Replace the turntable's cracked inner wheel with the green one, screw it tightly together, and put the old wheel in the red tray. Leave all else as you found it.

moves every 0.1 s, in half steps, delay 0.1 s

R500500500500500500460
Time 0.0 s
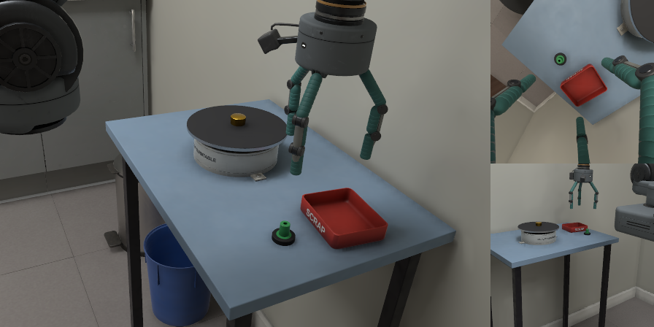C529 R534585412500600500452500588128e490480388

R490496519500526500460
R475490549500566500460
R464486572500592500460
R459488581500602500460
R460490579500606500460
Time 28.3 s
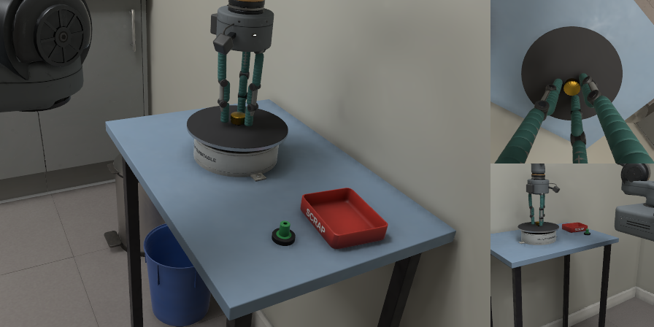C529 R504597472500600500402500478038e477493429

R500500500500620500500
R500500500500620500500
R498500500502620500500
R500500500502620500500
R500500500500620500500
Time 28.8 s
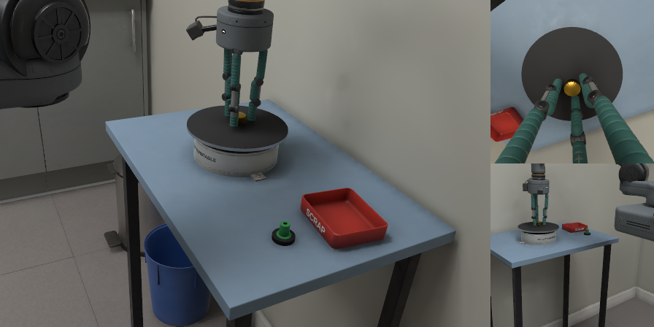C529 R504597472500600500439500579038e476492430

R500500500500620500500
R500500500500620500500
R500500500500620500500
R500500500500620500500
R500500500500620500500
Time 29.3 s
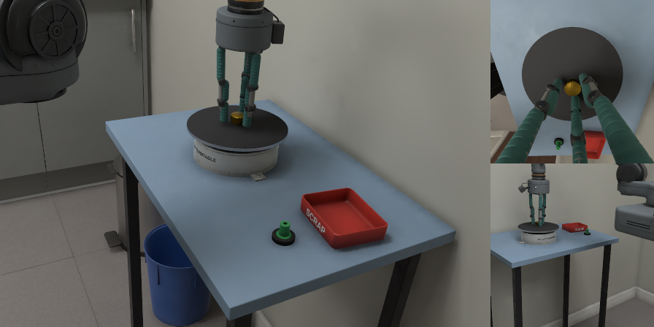C529 R504597472500600500545500590038e476491431

R500500500500620500500
R500500500500592500483
R500500500500546500500
hold
hold
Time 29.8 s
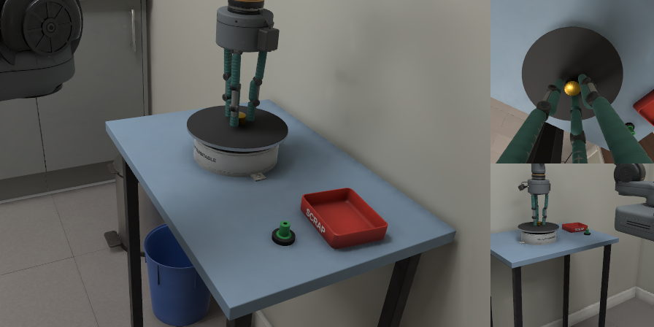C529 R504597472500600500597500523031e475490432

hold
hold
R500500500500472500492
R500500500500426500500
R500500500500392500500
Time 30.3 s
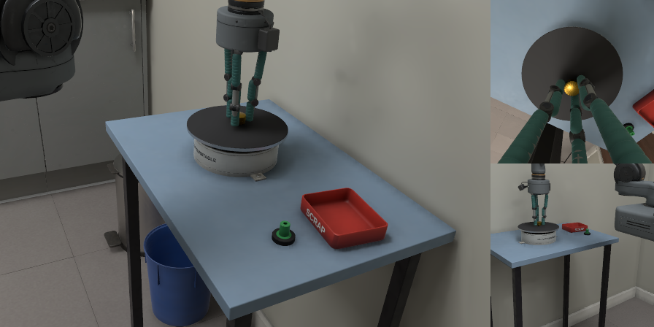C529 R504597472500600500597500526028e475490432

R500500500500382500500
R500500500500380500500
R500500500500380500500
R500500500500380500500
R500500500500380498500
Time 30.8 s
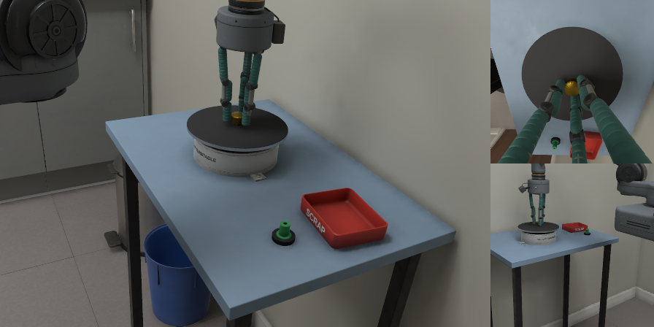C529 R504597472500600500519500598028e476491431

R500500500500380498500
R500500500500378500500
R500500500500378500500
R498500500500380500500
R498498500500380500500
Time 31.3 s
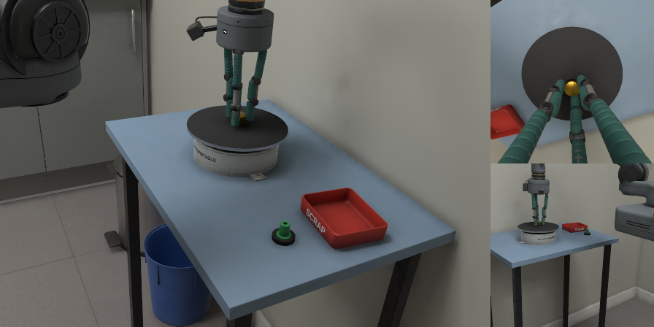C529 R504597472500600500420500559028e476492430

R498498500500380500500
R500498500500380500500
R500498500500380498500
R500498500500380498500
R500498500500380500500
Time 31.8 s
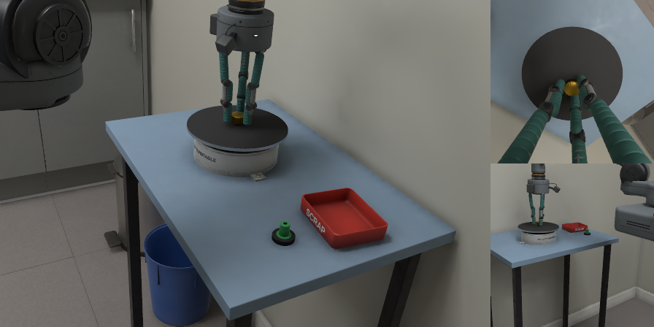C529 R504597472500600500407500464028e477493429

R500498500500380500500
R498498500500380498500
R500496500500380498500
R500494500500378500500
R500492500500406500500e501506492
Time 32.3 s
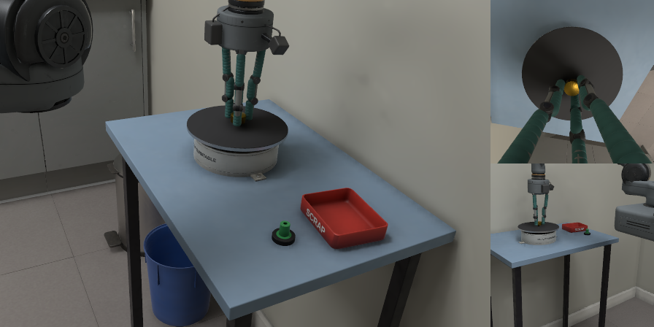C529 R504597472500600500492500400028e477494428

R500496500500454500500
hold
R500500500
hold
R500496500
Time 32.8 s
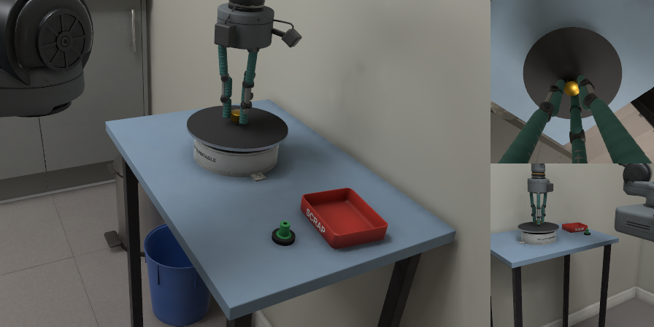C529 R504596472500600500545500411028e477495427

R500486500
R485478496
R461474490
R434480485
R409492480
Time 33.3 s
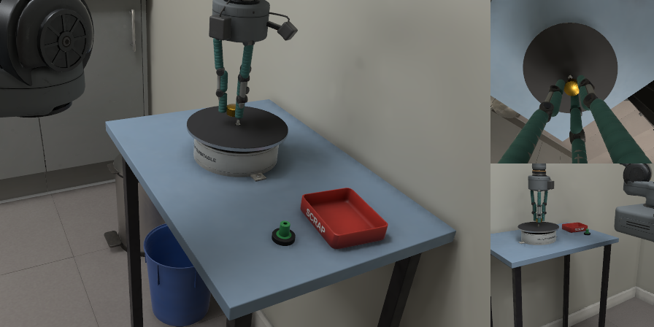C529 R502593472500600500545500410028e475491425

R395500477
R393502477
R399510477
R405526480
R428550486
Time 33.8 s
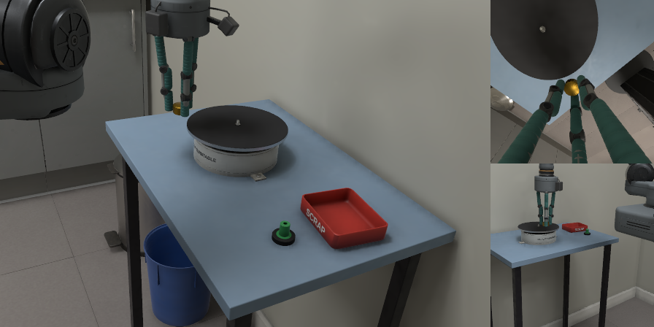C529 R474592465501600501545500410028e461482420

R461572492
R488582497
R500576500
R502558500
R500538500
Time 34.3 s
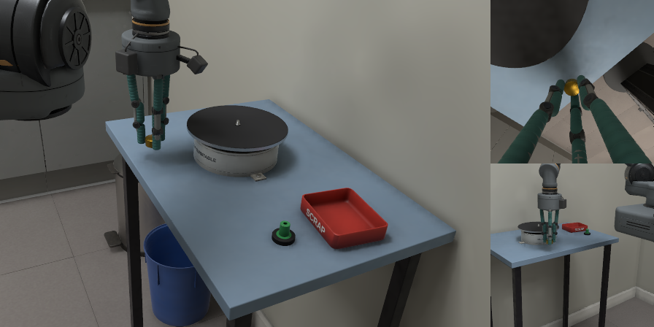C529 R464610463500600500545500410028e458489428

R500522500
hold
R500502500
hold
hold
hold
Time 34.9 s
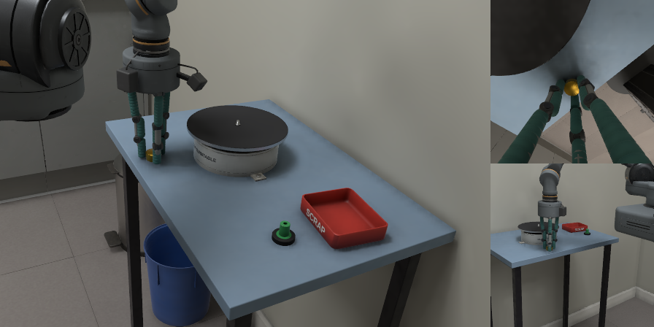C529 R464616463500600500545500410028e458493431

R502500500500500500513
hold
hold
hold
hold
hold
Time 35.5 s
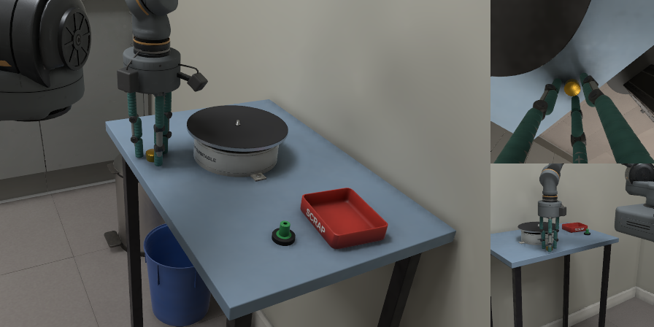C529 R464616463500600500545500410042e458493431

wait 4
R500478500
R496454498498496496492
R485438492480478484500
R474436487461460470500
R479440492453450459500
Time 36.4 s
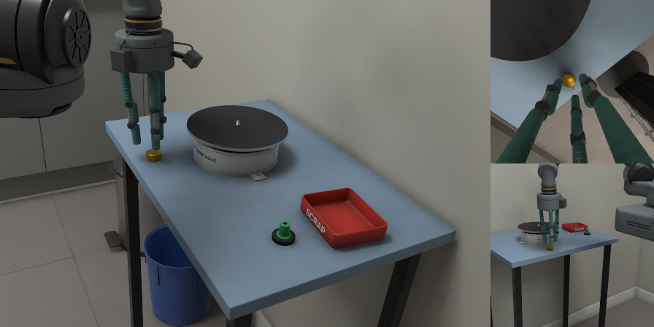C529 R462606462508599492554489416034e454488429

R489448493455448453500
R501458494458450448500
R508468497464450446500
R514480502468448443500
R523488506471448441500e407562536
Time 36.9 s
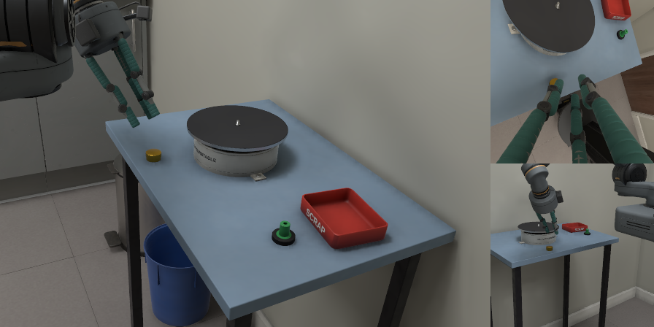C529 R461595460552581472567441455033e430490443

R527494509477448438500e407576532
R529502509483448437500e407594530
R525512511487450435500e410618526
R525524511493450436500
R521540512497452440500
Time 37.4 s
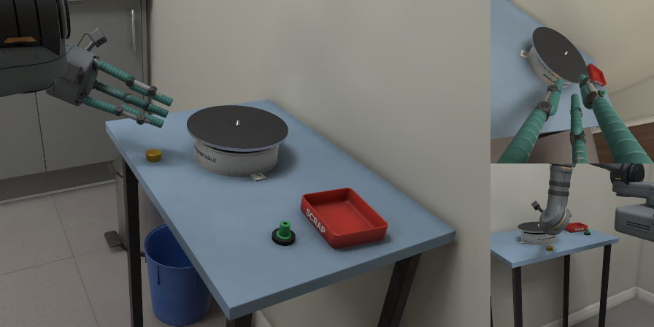C529 R468595463596528500528404497033e406512451

R517548510502460447500
R509534505503476470500
hold
R502502500500498500500
hold
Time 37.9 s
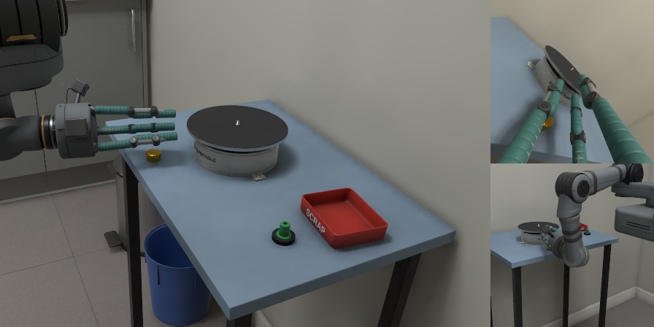C529 R471602464597498524498400499034e396545452

hold
R512508503
R525516503498500500500
R531514505
R527506505
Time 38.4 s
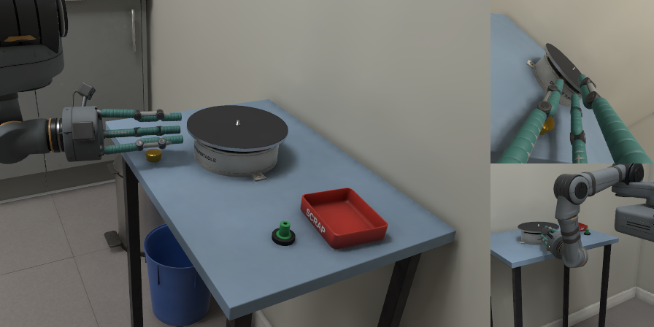C529 R475604465597498524498400500033e398547453

R523500506
R521500506
R515500504
hold
hold
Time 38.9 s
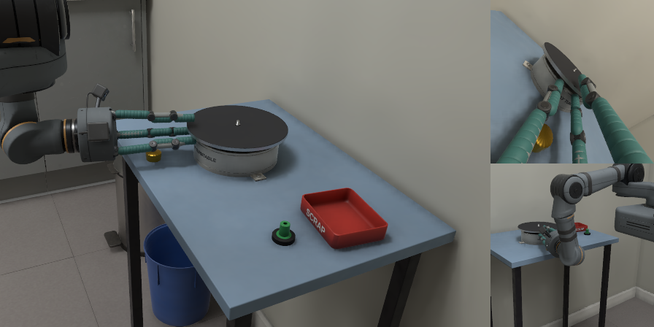C529 R480605466597498524498400500033e405547455

R498500498500500500466
hold
R500500500
hold
hold
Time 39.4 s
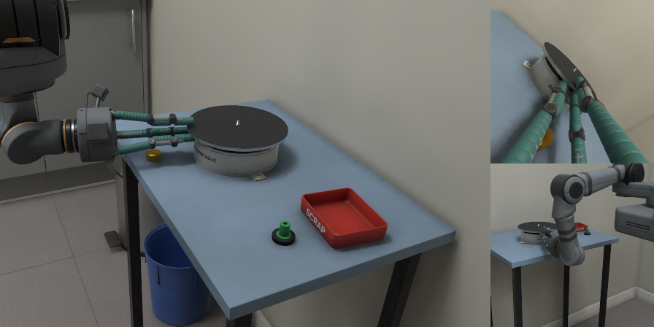C529 R480605466597498524498400500016e405547455

hold
hold
hold
hold
hold
R500488500
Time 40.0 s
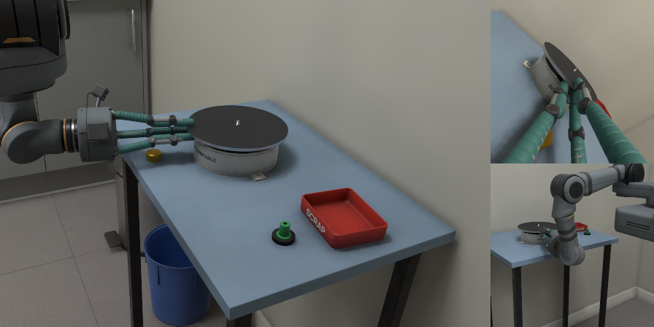C529 R480605466597499524499400500015e405547455

R500478500
R500472500
R496472500
R477466509502496498500
R452464517502492498500
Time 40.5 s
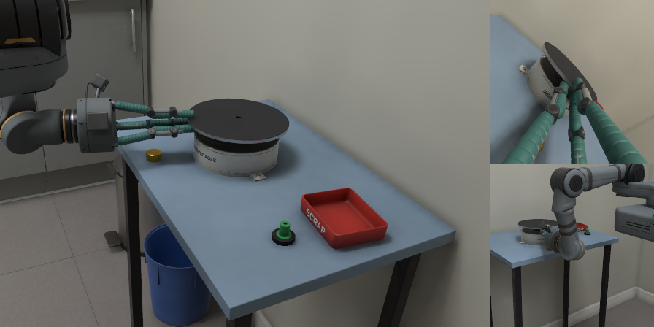C529 R480600466597500524499400500015e405541455

R424474526500488498500
R407490534500486496500
R402498539502484496500
R401500537502484498500
R401500535500484500500
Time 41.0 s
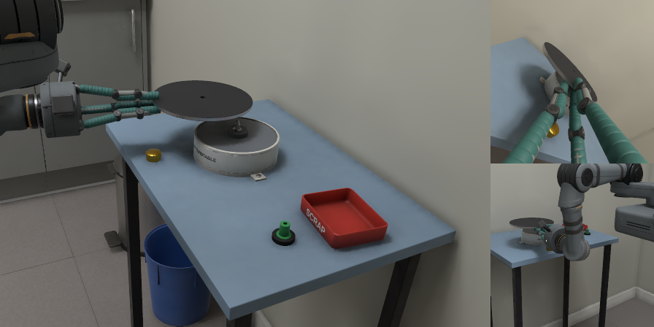C529 R460595474594499535499400500015e388536451

R401502537500484498500
R411520534502484498500
R429542528502488498500
R458564517500492500500
R483578508500496500500
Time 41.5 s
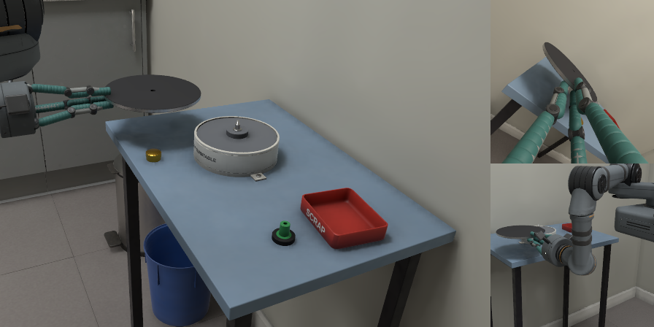C529 R437598482589499546499400500015e371541447

R498578500
R502570500e514572484
R500550500
R502532500
R500516500
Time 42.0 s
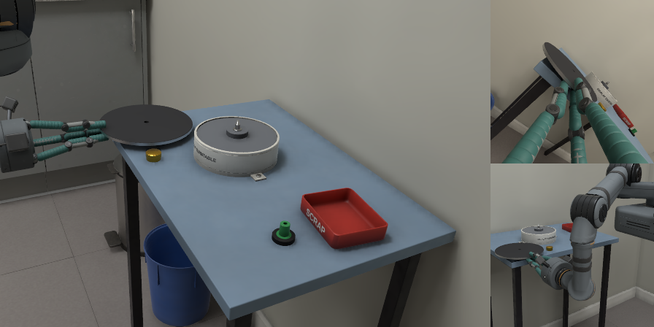C529 R433617483588498547498400499015e372560445

R500504500
hold
hold
R500500500500500500519
hold
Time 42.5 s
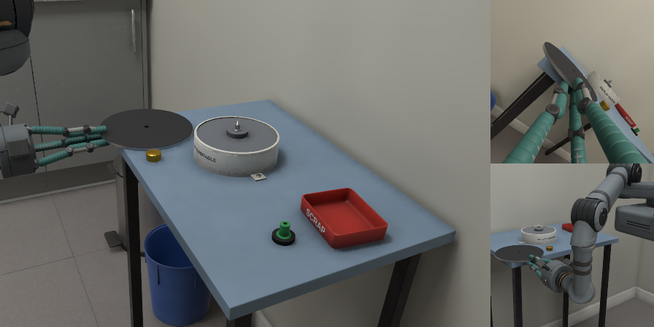C529 R433620483588499548499400500015e372562445

hold
hold
hold
hold
hold
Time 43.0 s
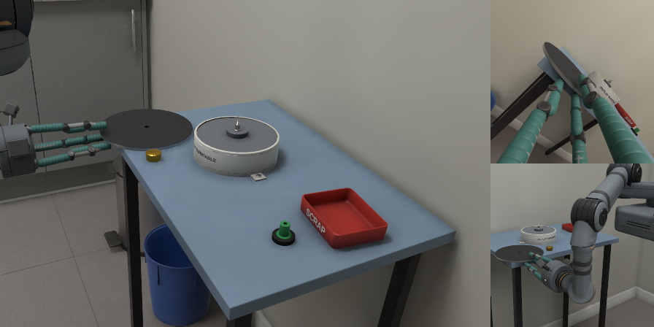C529 R433620483588499548499400500034e372562445

hold
R479500488
R461494478500502502500
R467464477500514518500
R492432481498528538524
R528420481500540552500
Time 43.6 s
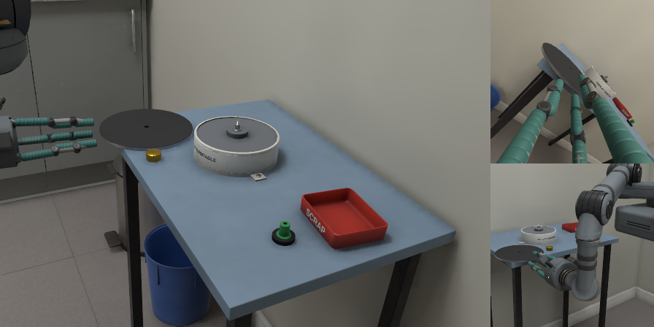C529 R427615479590507542508400500034e367556443

R560424481504548558500
R589438484508552559500e652334514
R607450486510554559500
R615458487514556557500
R614464490518556552500
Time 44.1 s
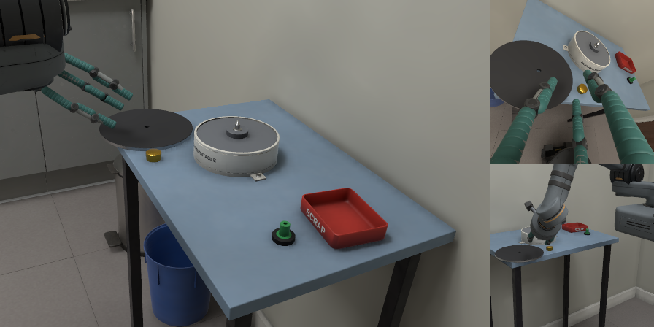C529 R447598475583556503555419479058e398509447

R610472490522556550500
R610480490524556550500
R608486492525556548500
R606492495527558545500
R604498497529558545500
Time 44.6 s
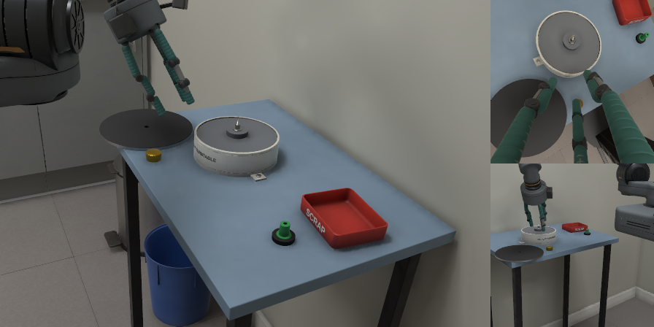C529 R477592473543589484562458433058e441490439

R604504497531558543500
R600508497533556541500
R592510498530552537500
R560508497521534524500
R520506500509514509500
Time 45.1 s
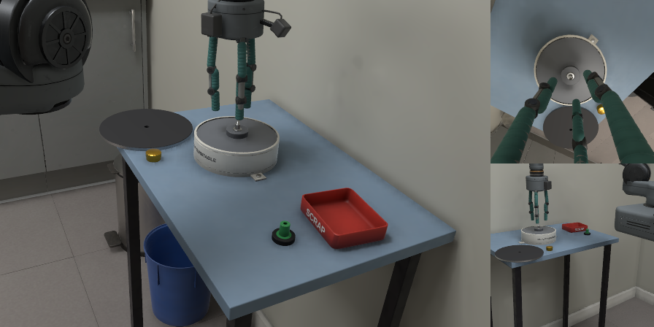C529 R504593472502600498526498404058e474492428

R496502502
hold
hold
hold
hold
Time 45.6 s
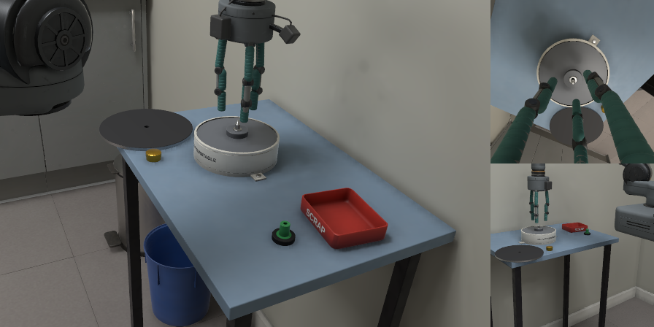C529 R505594472500600500524500403058e477493426

R496502498
hold
hold
hold
R502526500500500500497
R502550500500500500497
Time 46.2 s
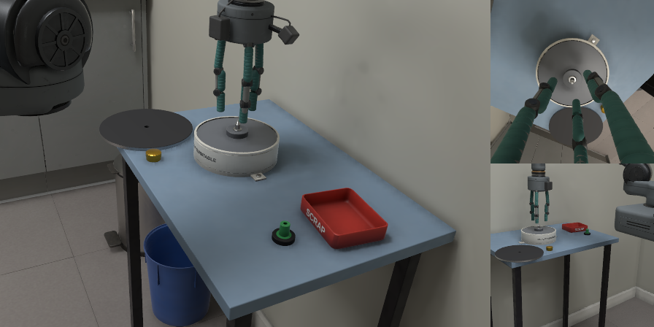C529 R504594472500600500524500403058e477493426

R502552500500500500497
R500534502500500500500
R500516500
R500506500
hold
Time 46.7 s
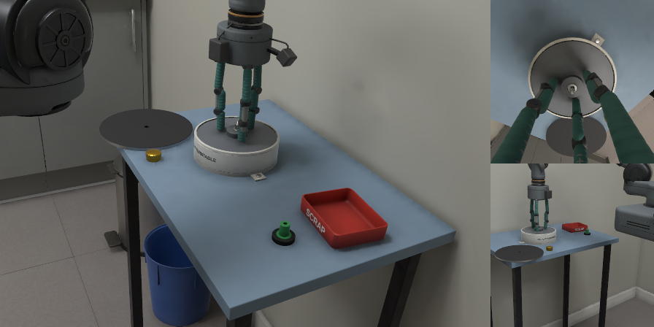C529 R504604472500600500524500403055e479498429

R500500500500500500480
hold
hold
hold
hold
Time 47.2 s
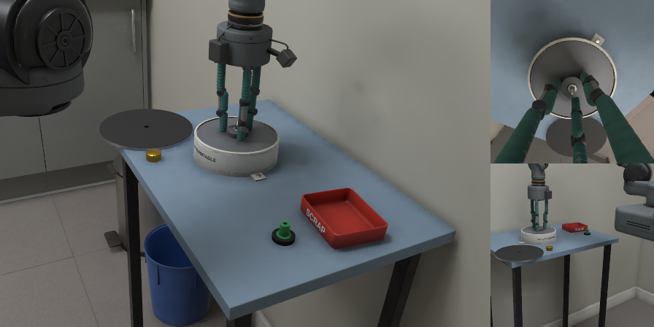C529 R504604472500600500524500403044e479499429

hold
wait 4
R502496502
hold
hold
hold
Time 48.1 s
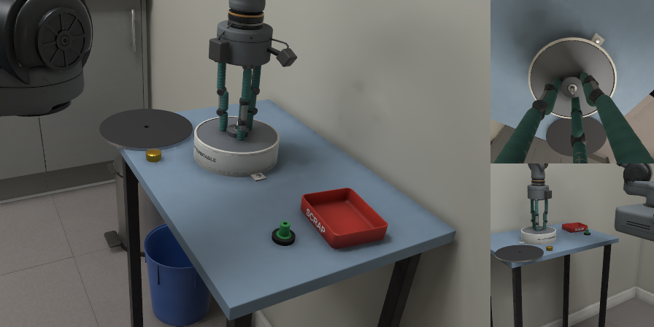C529 R504604472500600500524500403043e479498429

R502482502
R502464502
R502454502500500500490
R496454502
R475458511500500500500
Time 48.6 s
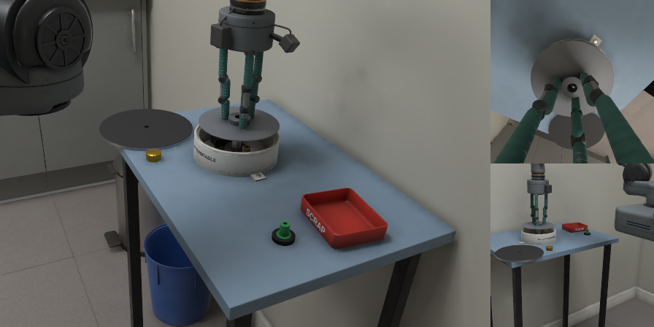C529 R505596472500600500524500403043e478495428

R450466524
R423482534e457488515
R410496542e454500523
R404502545e451502527
R404502545e449498532
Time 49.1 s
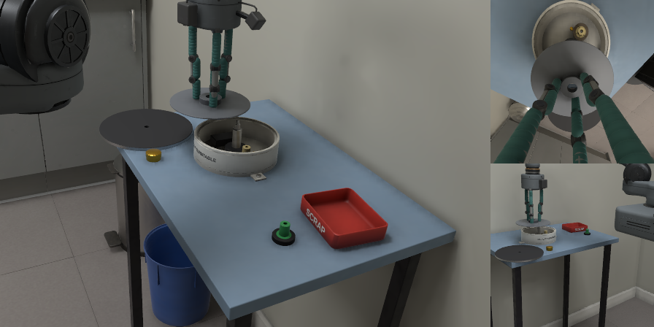C529 R487591480500600500524500403043e469491430

R404502545
R404504547
R408514544
R416526539
R439552529
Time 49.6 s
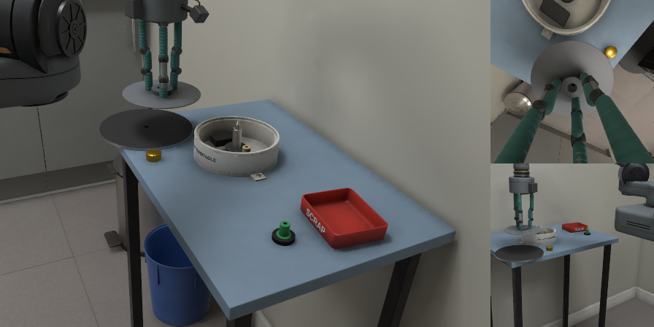C529 R462593492500600500524500403043e455492439

R467572516
R489574505
R498564502
R502546500
R502530500
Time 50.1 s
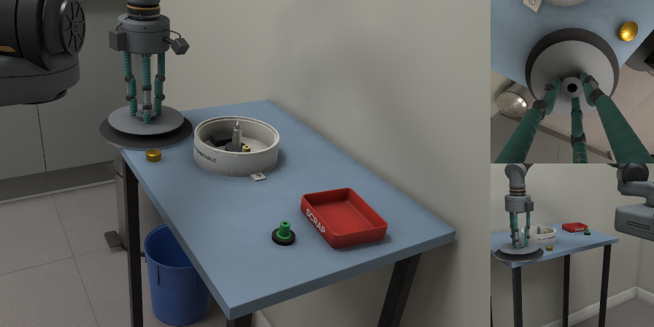C529 R455611495500600500524500403043e450502447

R502516500
hold
hold
hold
R500498498500500500513
hold
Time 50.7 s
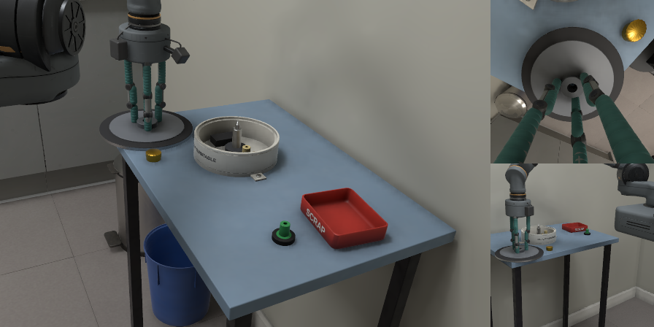C529 R455614495500600500524500403043e450504448

hold
hold
hold
hold
R500484500
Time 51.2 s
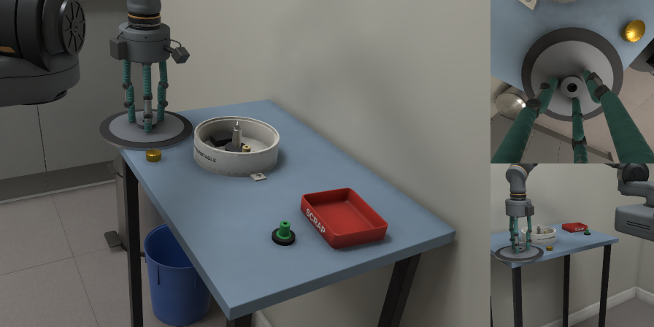C529 R455613495500600500524500403056e450504448

R502462500
R510432495500508500500
R521414486500520500478
R551424468500544500500
R581446451498568500500
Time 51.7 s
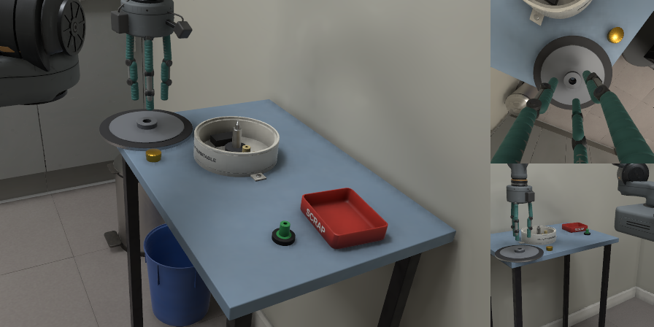C529 R458598493500600501514501401052e451496443

R602472439498586502500
R609492434498594502500
R609500434498596500500
R610500436500596500500
R609500434500594500500
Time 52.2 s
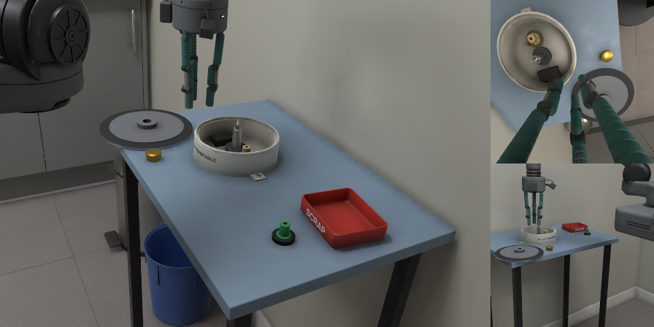C529 R483593479499600500443500418034e466490430

R606502434498592500500e558508458
R587510448498576498500e547514469
R562518463500554498500
R530514483500528498500
R510504495
